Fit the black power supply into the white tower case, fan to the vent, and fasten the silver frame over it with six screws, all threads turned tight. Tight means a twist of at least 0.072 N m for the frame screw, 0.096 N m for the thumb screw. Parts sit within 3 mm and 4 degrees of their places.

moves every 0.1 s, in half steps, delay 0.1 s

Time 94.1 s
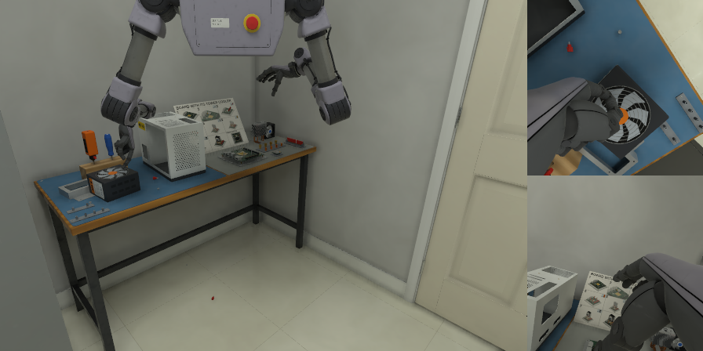C522 R504543627440579507448454572096t515488623i526605624m505606625r484606622l460602603e562550535 L346606566439554443450417475000t533422595i526390621m505460564r489462559l473464554e383546515

L496508501488544456500
L496508501492544455500
L496508499494544456500
L495508497498544453500
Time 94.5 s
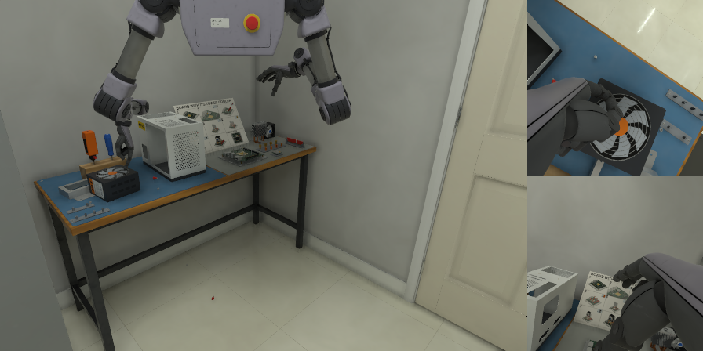C522 R504543627440579507448454572096t515488623i526605624m505606625r484606622l460602603e562550535 L346608566442568456425434498000t533422595i526390621m505460564r489462559l473464554e376542516

L495508497500542454500
L493510498504544453500
L494510500509544454500
L493512498510544454500
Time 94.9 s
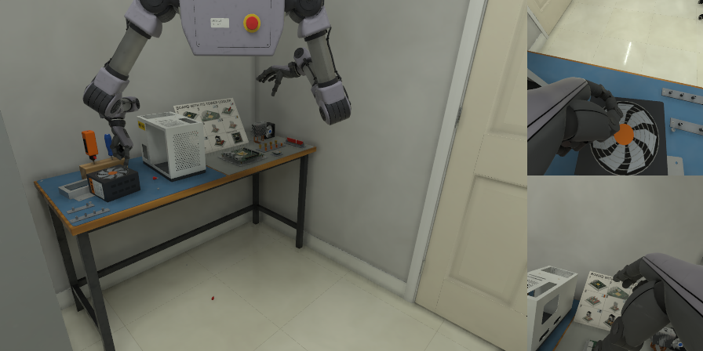C522 R504543627439579507448454572096t515488623i526605624m505606625r484606622l460602603e562550535 L345611567458588476410465526000t533422595i526390621m505460564r489462559l473464554e369538516

L493514496513544455500
L493514498515542455500
L495514497516538459500
L493514498515534463500
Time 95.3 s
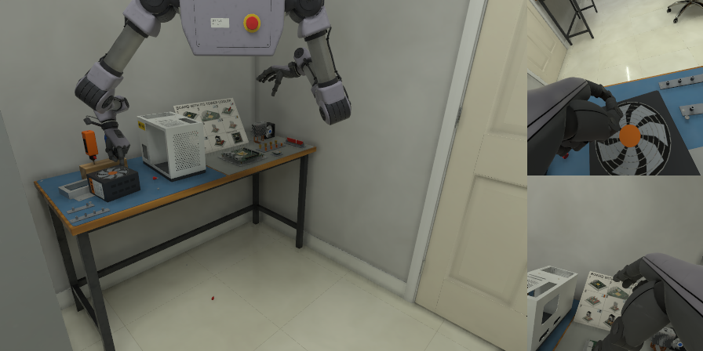C522 R504543627440579507448454572096t515488623i526605624m505606625r484606622l460602603e562550535 L345614567481598493413487548000t533422595i526390621m505460564r489462559l473464554e364534518

L496516499512524474500
L498516501507514486500
L500512500503506495500
L500508500501502498500
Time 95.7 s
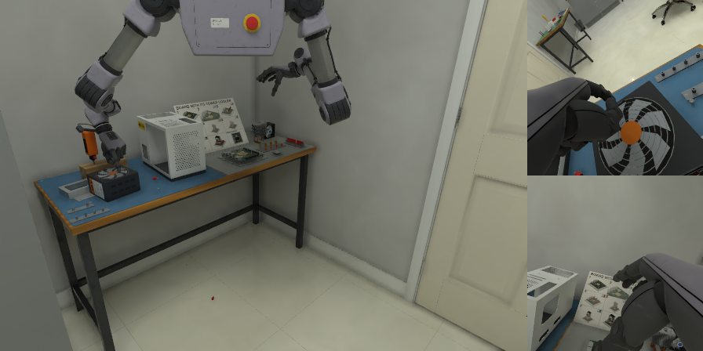C522 R504543627440579507448454572096t515488623i526605624m505606625r484606622l460602603e562550535 L345617567497600502420496560000t533422595i526390621m505460564r489462559l473464554e364535521

L500504500
L500502500
hold
hold
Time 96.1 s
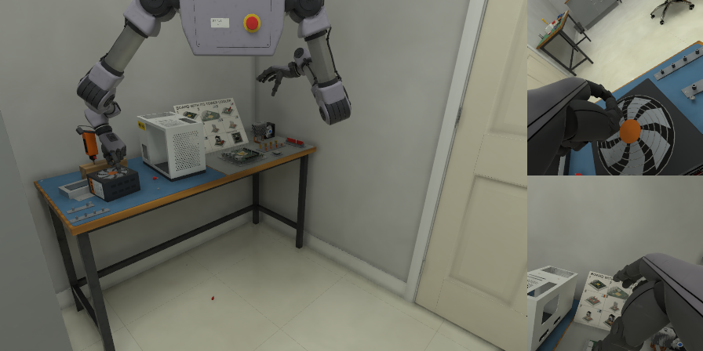C522 R504543627440579507448454572096t515488623i526605624m505606625r484606622l460602603e562550535 L345618567497600502420496560000t533422595i526390621m505460564r489462559l473464554e365535521

L499508498501502502500
L499514498
L502514499
L502510499
L500510500
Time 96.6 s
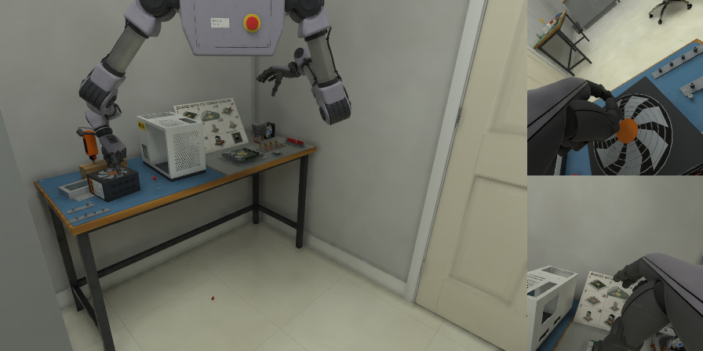C522 R504543627440579507448454572096t515488623i526605624m505606625r484606622l460602603e562550535 L345621567496600503421495561000t533422595i526390621m505460564r489462559l473464554e366536522

L500510500
L500510500
L500510500502500501500
L502512499
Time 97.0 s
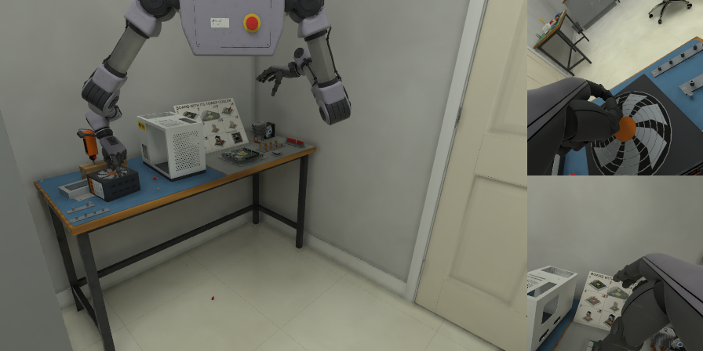C522 R503543627439579507448454572096t515488623i526605624m505606625r484606622l460602603e562550535 L345622567497600503421496561000t533422595i527388620m505460564r489462559l473464554e367537524

L503514497i500503501
L503514497
Li499505502
hold
